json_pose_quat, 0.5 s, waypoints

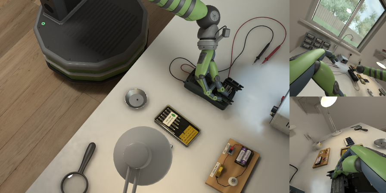R 917 -322 69, 76 -15 -63, -23 -97 -5, 0, tips 16 31 146, 15 59 144, 7 33 73. L 574 177 255, 17 -90 -41, -98 -12 -14, 118, tips 15 27 141, 23 -110 144, 6 -110 144. Camera 1091 -957 1178, -30 38 -87, 82 57 -3
{"right": {"position": [0.917, -0.322, 0.069], "rotation": [0.028, 0.894, -0.117, 0.431], "gripper": 0.000, "thumb": [0.016, 0.031, 0.146], "index": [0.015, 0.059, 0.144], "middle": [0.007, 0.033, 0.073]}, "left": {"position": [0.574, 0.177, 0.255], "rotation": [0.316, 0.602, -0.584, 0.444], "gripper": 0.118, "thumb": [0.015, 0.027, 0.141], "index": [0.023, -0.110, 0.144], "middle": [0.006, -0.110, 0.144]}}

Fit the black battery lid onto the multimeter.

{"right": {"position": [0.913, -0.328, 0.063], "rotation": [0.029, 0.894, -0.117, 0.432], "thumb": [0.015, 0.037, 0.146], "index": [0.016, 0.052, 0.142], "middle": [0.007, 0.034, 0.069]}, "left": {"rotation": [0.315, 0.602, -0.584, 0.444]}}
